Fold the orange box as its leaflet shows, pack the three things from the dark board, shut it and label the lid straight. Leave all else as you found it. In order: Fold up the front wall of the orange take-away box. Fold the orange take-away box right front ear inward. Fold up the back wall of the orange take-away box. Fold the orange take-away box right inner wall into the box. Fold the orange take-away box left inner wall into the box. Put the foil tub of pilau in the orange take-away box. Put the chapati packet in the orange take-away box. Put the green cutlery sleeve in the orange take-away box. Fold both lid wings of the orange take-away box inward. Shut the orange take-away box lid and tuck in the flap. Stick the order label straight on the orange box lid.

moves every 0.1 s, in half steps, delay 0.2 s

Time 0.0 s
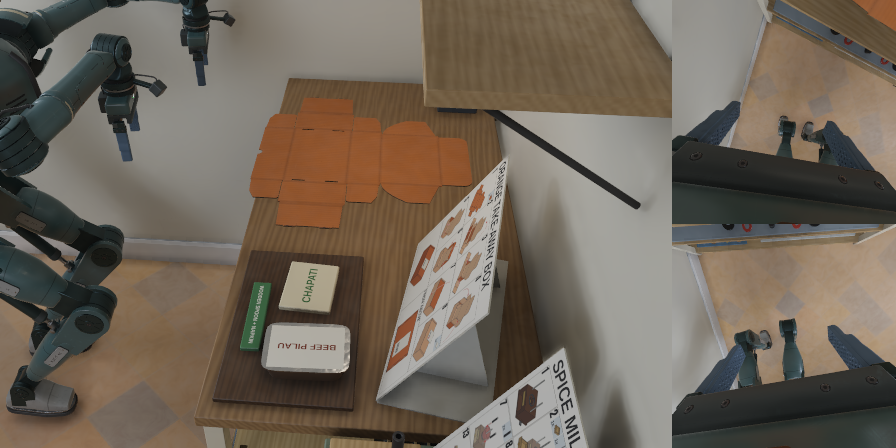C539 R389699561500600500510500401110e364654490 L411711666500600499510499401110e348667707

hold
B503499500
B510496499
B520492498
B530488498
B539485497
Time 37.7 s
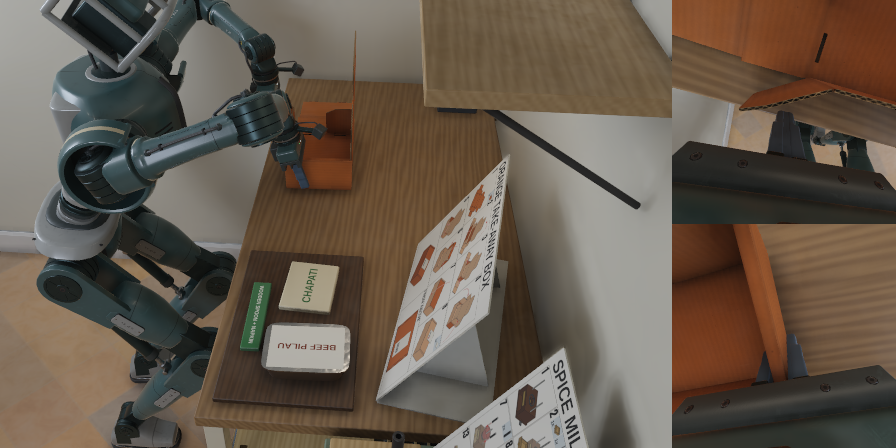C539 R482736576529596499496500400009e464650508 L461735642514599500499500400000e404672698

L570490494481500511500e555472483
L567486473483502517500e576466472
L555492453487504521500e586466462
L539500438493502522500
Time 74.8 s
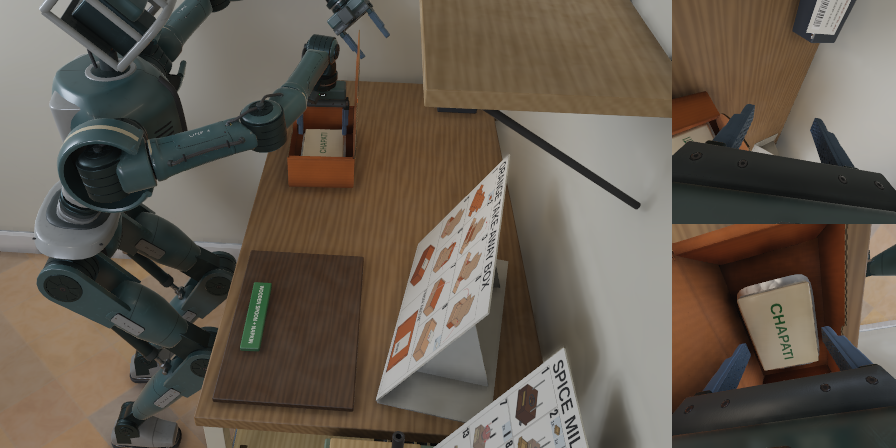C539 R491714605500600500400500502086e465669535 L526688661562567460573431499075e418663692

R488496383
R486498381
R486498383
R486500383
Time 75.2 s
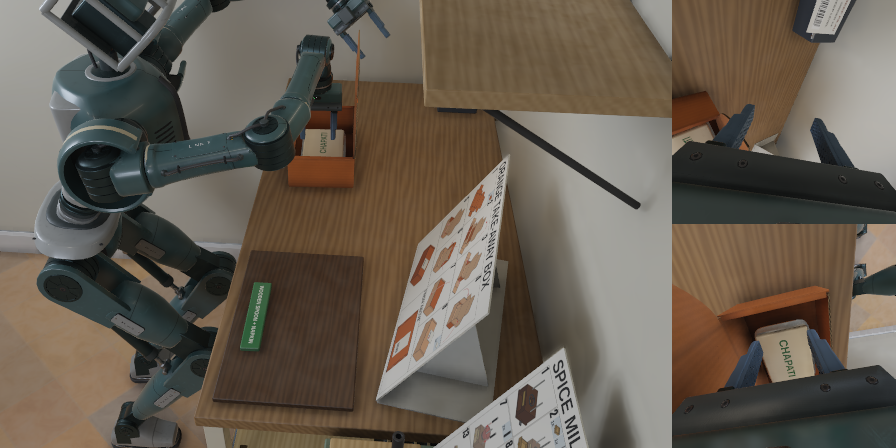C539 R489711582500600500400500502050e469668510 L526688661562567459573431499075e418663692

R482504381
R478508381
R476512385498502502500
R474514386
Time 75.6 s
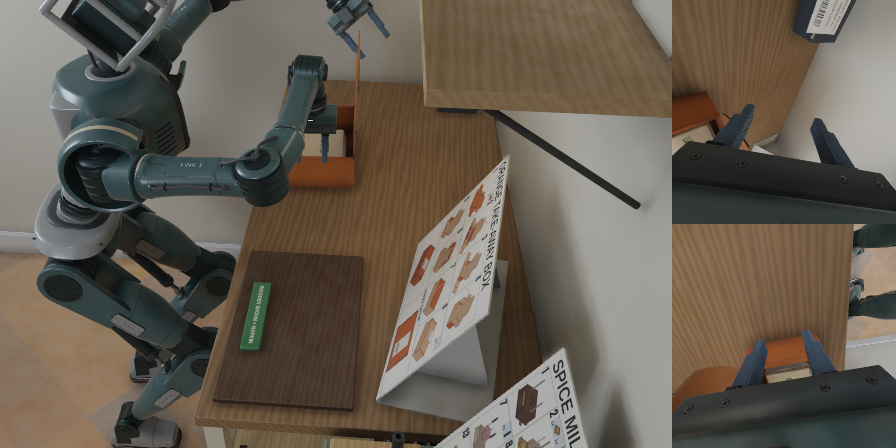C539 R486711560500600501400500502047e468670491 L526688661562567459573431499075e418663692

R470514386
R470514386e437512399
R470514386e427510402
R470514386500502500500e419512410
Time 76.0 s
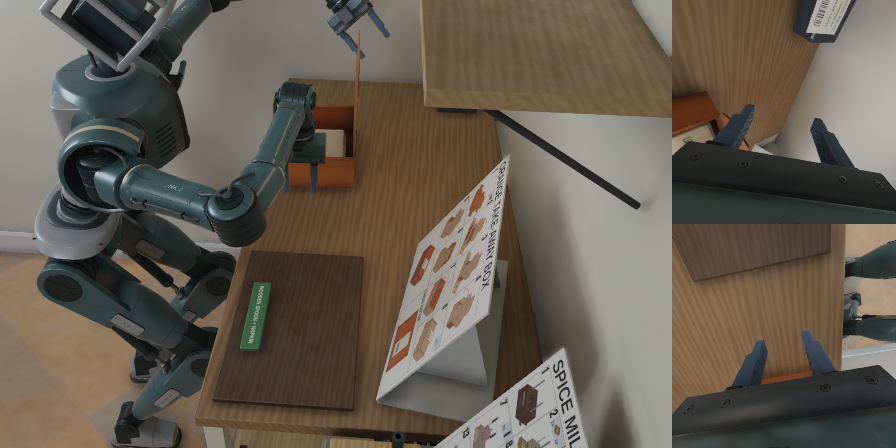C539 R480714533500600500400500503047e455674463 L526688661562567459573431499075e418663692

R472514388e412514417
R472514388e408510429
R472514388
R470514388498502502500
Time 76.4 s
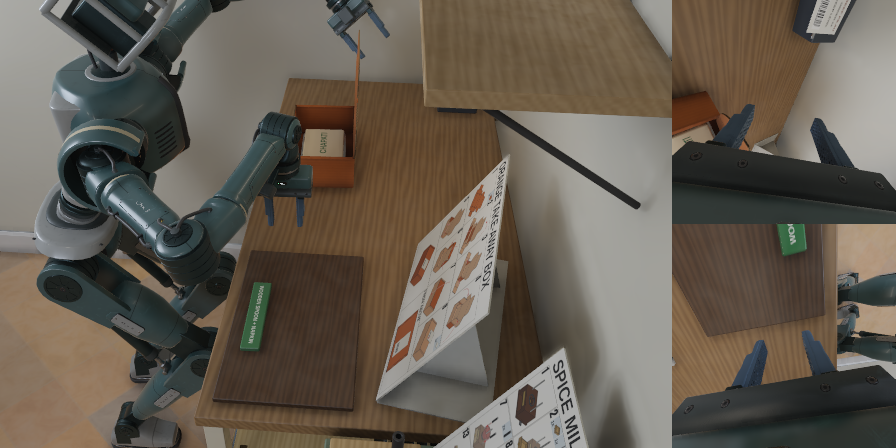C539 R474717508500600500400500503047e436676444 L526688661562567459573431499075e418664692

R470514388
R472514388
R472512388
R473512396500502500500
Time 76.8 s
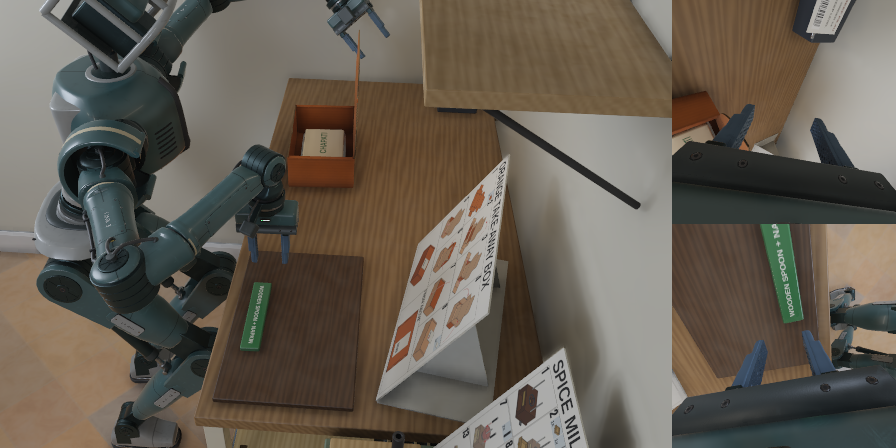C539 R467719484499600500400499504047e413679434 L526688661562567459573431499075e418664692

R483508435
R493502478
hold
hold
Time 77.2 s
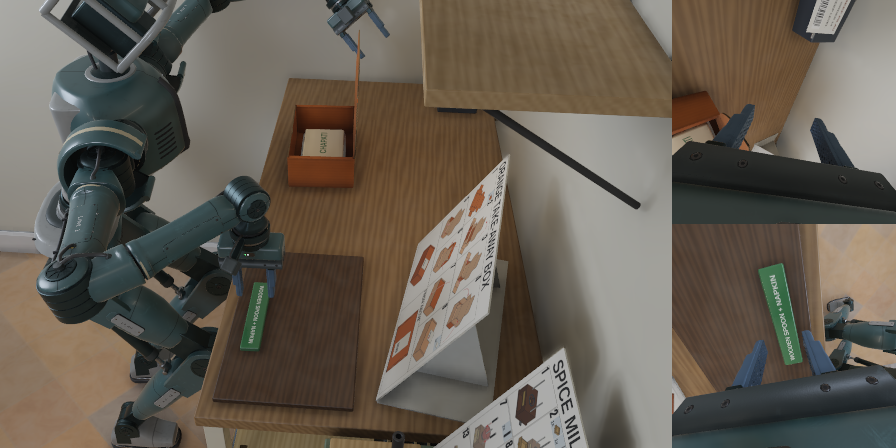C539 R464721469500600500400500505047e400680431 L526688661562567460573431499075e418664692

R500528498
R498556494
R498560494
R498548498
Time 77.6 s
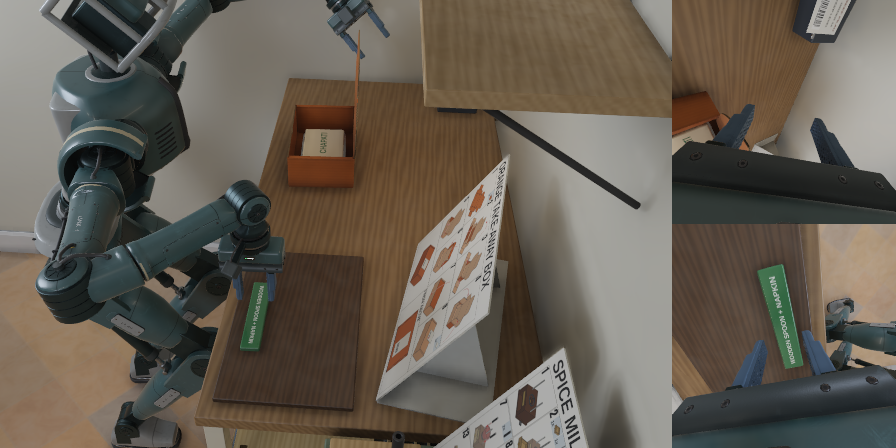C539 R463727469499600500400499505047e399680431 L526688661562567460573431499075e418664692

R500534500
R500522500
R500512500
hold
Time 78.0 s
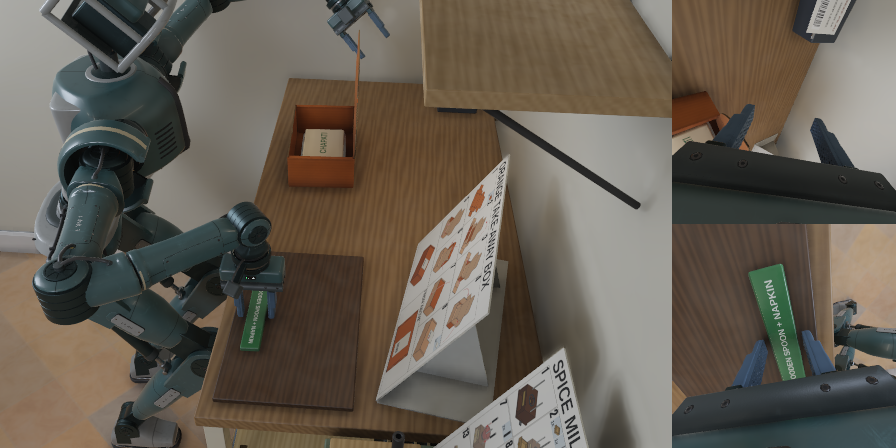C539 R463735469499600500400499505047e398680431 L526688661562567460573431499075e418664692

hold
R500498500500500500496
hold
R500500500500500500496
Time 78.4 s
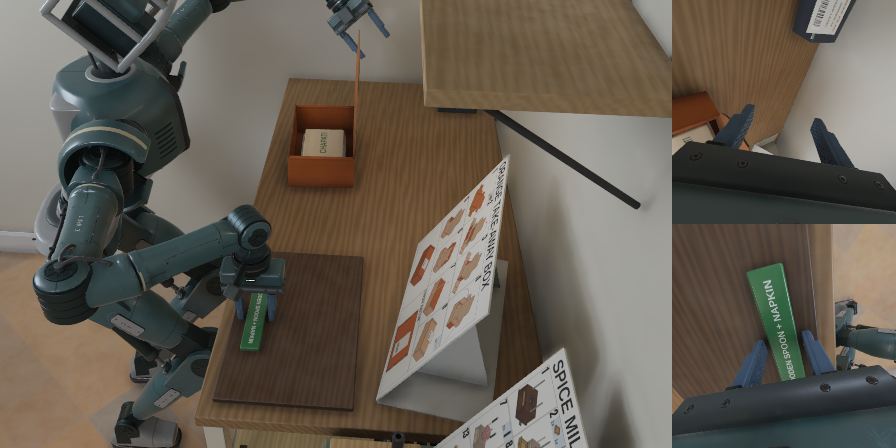C539 R463735469499600500400499505047e398680431 L526688661562567460573431499075e418664692

R500500500500500500496
R500500500500500500496
R500500500500500500496
R500500500500500500496
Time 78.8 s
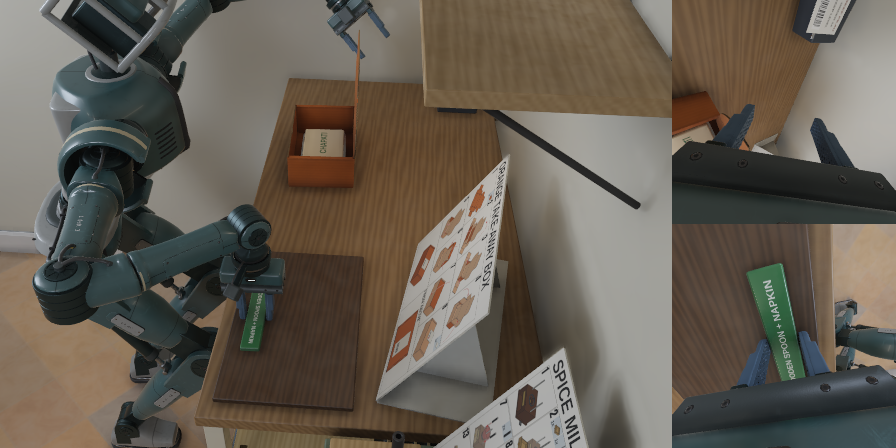C539 R463735469499600500400499505038e398680431 L526688661562567460573431499075e418664692

R500500500500500500496
hold
R500500500500500500496
R500498500500500500505
R500488500
R500476500
R500458500
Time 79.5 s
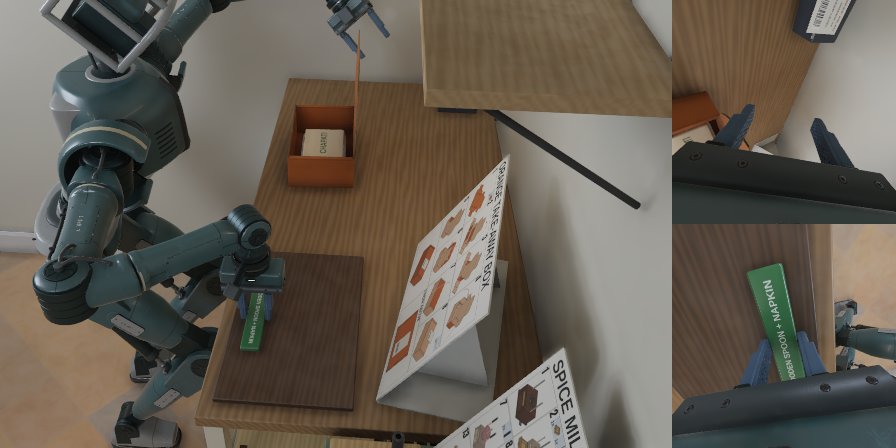C539 R463735469499600500400499505035e398680431 L526688661562567460573431499075e418664692

R500448500
R500462500
hold
hold
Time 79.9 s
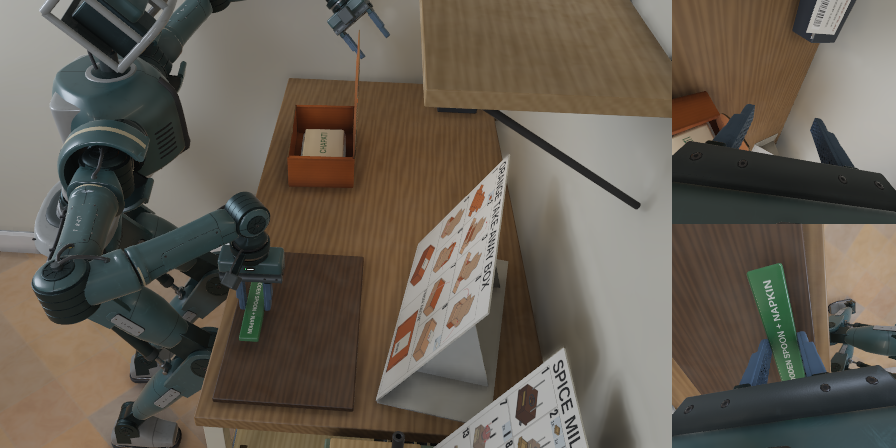C539 R463727469499600500400499505035e398680431 L526688661562567460573431499075e418664692

hold
hold
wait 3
R503494516
R510484539
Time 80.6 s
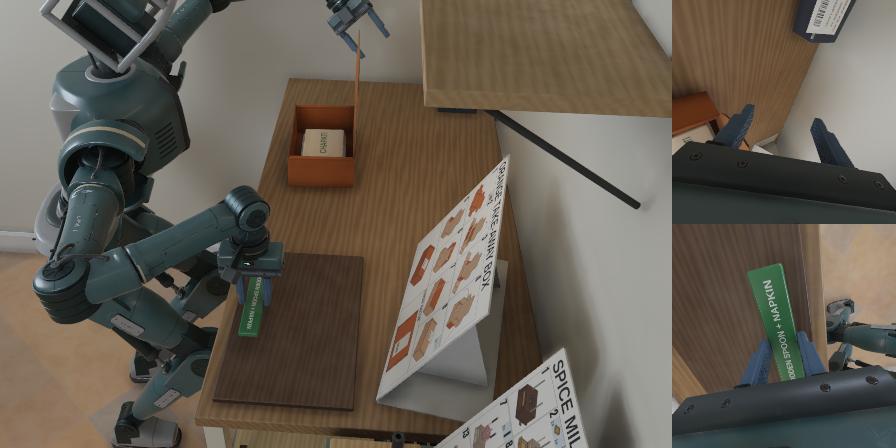C539 R463725469499600500400499505035e398680431 L526688661562567460573431499075e418664692

R520470571
R527462598500498500500e595492521
R530464612e610486532
R532472616e614484542
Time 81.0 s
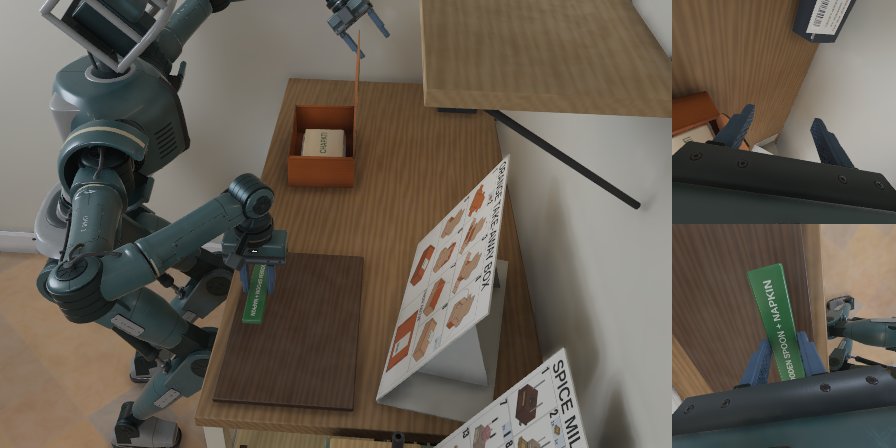C539 R466721480499600500400499505035e412679433 L526688661562567460573431499075e418663692

R532482616500498500500e613484554
R532488618
R532490618
R534490620
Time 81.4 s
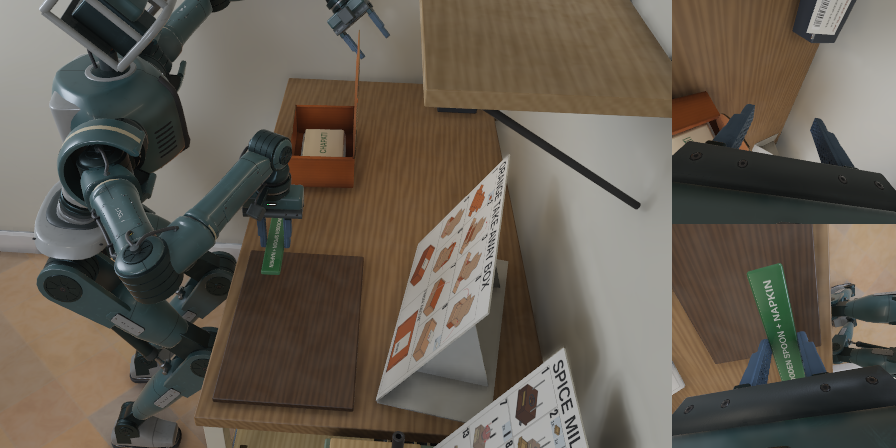C539 R473716505499600499400499503035e436676445 L526688661562567460573431499075e418664692

R534492620
R532492620502498500500
R532492618
R532492620500498498500
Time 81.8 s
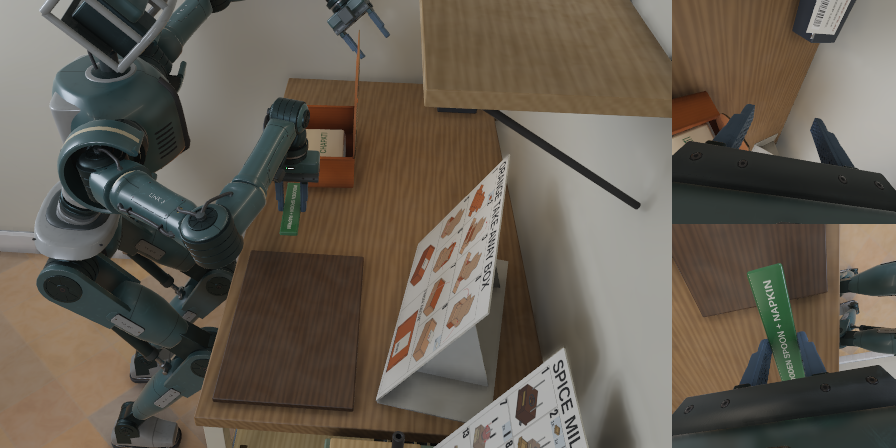C539 R480714531499600499400499503035e456674465 L526688661562567460573431499075e418664692

R528494620
R522498621
R516500623
R514502623
